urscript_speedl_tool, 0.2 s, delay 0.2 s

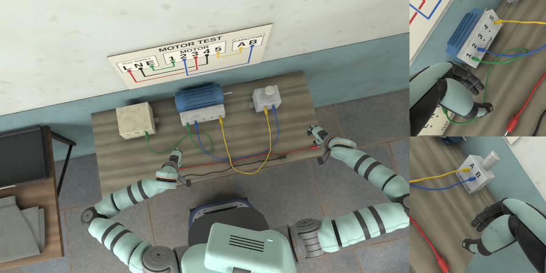R 407 1377 282, 0 100 0, -44 1 90, 25, tips 13 21 104, 17 58 105, 3 59 106. L -144 1378 191, 0 100 0, -13 0 -99, 25, tips 13 -20 104, 18 -58 105, 4 -58 105. Base. Camera 1485, -3 98 21, 100 3 0

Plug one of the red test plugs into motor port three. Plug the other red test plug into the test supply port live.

speedl(in_tool([-0.037, -0.055, 0.074, 0.02, -0.03, 0.58]), a=5) # right
rq_move(174) # right
set_thumb([0.000, 0.000, 0.000]) # right
set_index([0.000, 0.000, 0.000]) # right
set_middle([0.000, 0.000, 0.000]) # right
speedl(in_tool([-0.024, 0.044, 0.073, 0.01, 0.01, -0.54]), a=5) # left
rq_move(175) # left
set_thumb([0.000, 0.000, 0.000]) # left
set_index([0.000, 0.000, 0.000]) # left
set_middle([0.000, 0.000, 0.000]) # left
set_base([0.000, 0.000, 0.00])
